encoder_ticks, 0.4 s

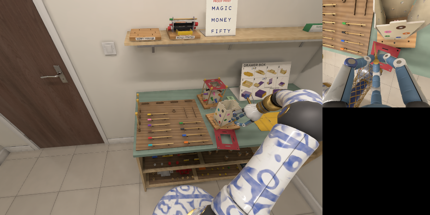R joints 51 42 12 78 22 64 57, 536 -290 972, 30 35 -89, -26 -86 -43, 10, tips 0 -13 146, 11 6 147, -11 7 146. Torso joints 534. Base. Head -2 43. Camera 23 148 1563, 73 -2 -68, -3 -100 0
2625,2528,2180,2930,2303,2771,2696,10,0,-13,146,11,6,147,-11,7,146,534,0,0,2048,2029,2539

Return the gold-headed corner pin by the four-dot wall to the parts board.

2622,2515,2178,2941,2300,2765,2697,0,0,-4,142,2,-2,142,-3,2,141,534,0,0,2048,2028,2539
